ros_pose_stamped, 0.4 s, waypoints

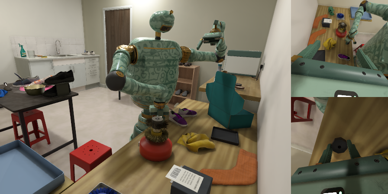R 298 -125 47, 0 0 -100, 40 92 0, 44. L 313 201 505, 30 -74 -60, -94 -32 -8, 110. Base. Camera 1029 -669 527, -81 49 -32, 51 86 3
right_pose: {position: {x: 0.2979, y: -0.1255, z: 0.0473}, orientation: {x: -0.204, y: -0.979, z: 0.002, w: 0.000}}
right_gripper: {position: 0.0443}
left_pose: {position: {x: 0.3129, y: 0.2012, z: 0.5053}, orientation: {x: 0.716, y: -0.537, z: 0.382, w: 0.230}}
left_gripper: {position: 0.1100}
base: {forward: 0.0000, left: 0.0000, turn_left: 0.000}

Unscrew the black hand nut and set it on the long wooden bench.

right_pose: {position: {x: 0.2977, y: -0.1253, z: 0.0218}, orientation: {x: -0.204, y: -0.979, z: 0.002, w: 0.000}}
right_gripper: {position: 0.0385}
left_pose: {position: {x: 0.3130, y: 0.2011, z: 0.5054}, orientation: {x: 0.716, y: -0.537, z: 0.382, w: 0.230}}
